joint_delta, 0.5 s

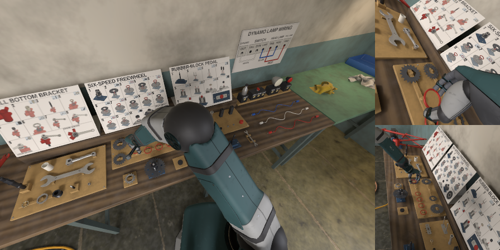R joints -55 39 104 -1 0, 397 500 106, 1 2 -100, 58 81 2, 39, tips 15 18 125, 22 73 126, 4 71 125. Torso joints 669. Base. Camera 17 181 796, 64 7 -77, 10 -99 0

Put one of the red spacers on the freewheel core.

R509394713395504485t501511498i499492498m500498499 B500500500
